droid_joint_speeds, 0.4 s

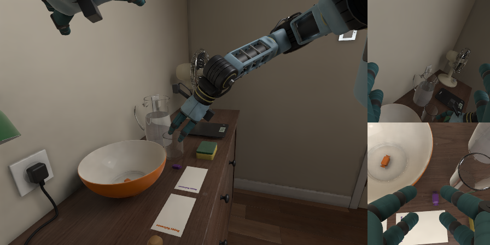R joints 55 77 -82 130 -148 62 -19, 463 -286 954, 57 -6 -82, -6 -100 4, 26, tips 19 -21 131, 19 21 131, -19 21 131, -19 -21 131. L joints 64 42 -59 121 54 -27 132, 500 -55 1270, 49 -87 -7, -82 -48 31, 112, tips 19 66 131, 19 -66 131, -19 -66 131, -19 66 131. Torso joints 782. Camera 251 245 1193, 32 -88 -34, -94 -33 -4

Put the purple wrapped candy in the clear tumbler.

[-0.13, 0.05, -0.07, -0.11, -0.16, -0.22, 0.03, 0.77, 0.000, 0.000, 0.000, 0.000, 0.000, 0.000, 0.000, 0.000, 0.000, 0.000, 0.000, 0.000, 0.00, 0.00, 0.00, 0.00, 0.00, 0.00, 0.00, 0.00, 0.000, 0.000, 0.000, 0.000, 0.000, 0.000, 0.000, 0.000, 0.000, 0.000, 0.000, 0.000, 0.000]
